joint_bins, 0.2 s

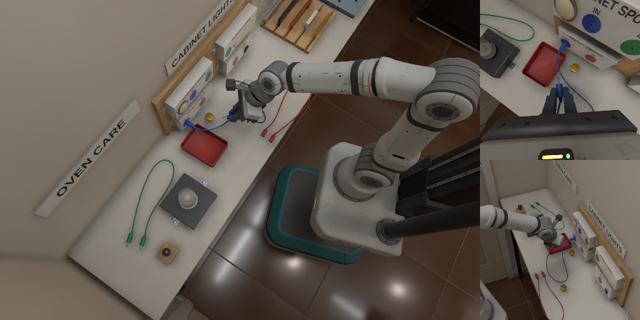R joints 10 2 124 24 33 -47, 520 -28 130, 41 15 -90, 35 -94 0, 12. Torso joints 411. Base. Camera 440 406 1036, 2 -32 -95, -96 -26 6

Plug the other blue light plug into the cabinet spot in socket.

114 129 121 80 123 227 0 128 128 128 128
